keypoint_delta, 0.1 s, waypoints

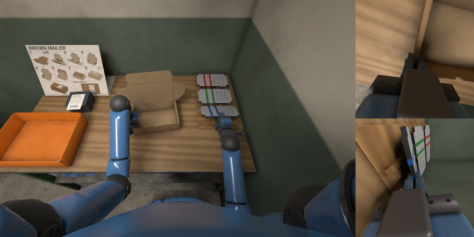R 235 669 466, 7 40 91, 0 -92 40, 10. L -239 694 410, -2 99 10, 99 0 14, 13. Base. Head -3 56. Camera 1565, 0 83 56, 100 0 0

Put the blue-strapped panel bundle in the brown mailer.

R500492498500492503500510496 L500500500487501498513501502 B500500500 E499500
